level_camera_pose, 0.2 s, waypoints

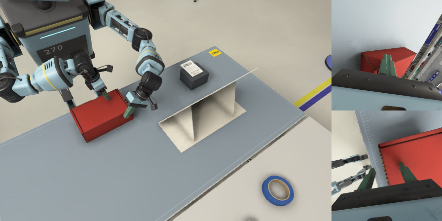R -297 785 706, 18 98 11, 55 -1 -83, 66. L -180 807 587, -58 74 -34, -60 -67 -44, 0. Base. Camera 879, 0 80 61, 100 0 0
R426696427518598511555499417066 L455702397442574466440433456000 B500500500

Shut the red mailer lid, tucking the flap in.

R426697427517598512555501417067
